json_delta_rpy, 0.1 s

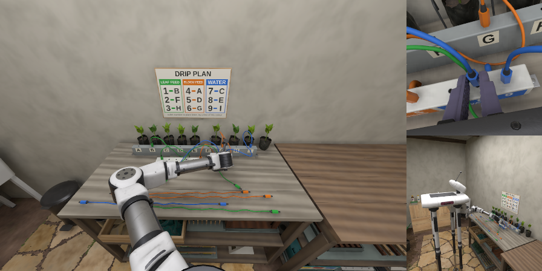R 850 -89 879, 77 0 -64, -2 -100 -2, 15. Base. Head 0 34. Camera 258 0 1435, 82 0 -57, 0 -100 0

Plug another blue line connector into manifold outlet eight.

{"arm": {"position": {"x": 0.0, "y": 0.3, "z": -4.1}, "grip": 0.00}}
